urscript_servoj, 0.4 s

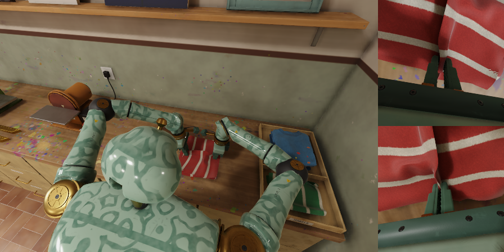R joints 101 33 -89 95 -121 102 -64, 542 -125 16, 0 11 -99, 100 8 1, 3. L joints 125 17 -122 94 132 -59 -6, 527 23 17, 2 -26 -97, -100 -8 0, 12. Torso joints 218. Base. Camera -17 -161 738, 70 22 -68, 28 -96 -1
servoj([1.7712, 0.5809, -1.5570, 1.6658, -2.1042, 1.7717, -1.1190]) # right
rq_move(247) # right
servoj([2.1811, 0.2971, -2.1255, 1.6487, 2.3125, -1.0380, -0.1009]) # left
rq_move(227) # left
set_torso([0.218])
set_base([0.000, 0.000, 0.0000])

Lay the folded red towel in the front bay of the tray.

rq_move(251) # right
servoj([2.1743, 0.2867, -2.1262, 1.6292, 2.3159, -1.0474, -0.1048]) # left
rq_move(241) # left
set_base([0.000, 0.000, -0.0002])
